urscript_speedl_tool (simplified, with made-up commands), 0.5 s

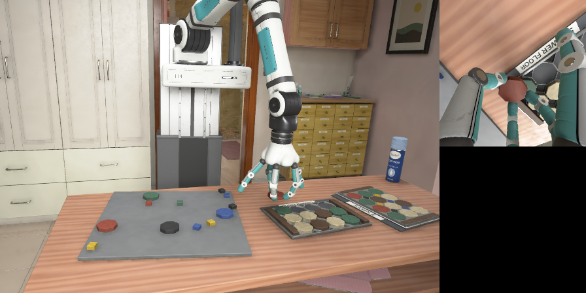R 176 356 859, -1 100 0, 27 0 -96, 42, tips 0 -28 147, 95 -31 142, 17 24 147, -17 24 147, -98 -32 141. Base. Camera 412, 1 26 97, 100 -4 0

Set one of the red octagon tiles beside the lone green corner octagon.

speedl(in_tool([0.107, 0.052, 0.027, 0.00, 0.00, -0.14]), a=5)
rq_move(211)
set_thumb([0.000, 0.000, 0.000])
set_index([0.000, 0.000, 0.000])
set_middle([0.000, 0.000, 0.000])
set_ring([0.000, 0.000, 0.000])
set_little([0.000, 0.001, 0.002])
set_base([0.000, 0.000, 0.000])
